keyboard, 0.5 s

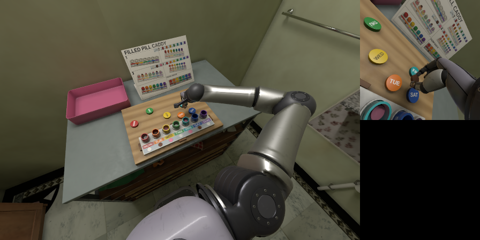R 22 497 449, -1 100 2, -29 -2 96, 9, tips 12 24 104, 13 54 105, 5 37 60, -8 34 53. Base. Head -26 55. Camera 591, 0 82 57, 100 0 0

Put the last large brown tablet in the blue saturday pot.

> d40 f7 s42 e3 x9
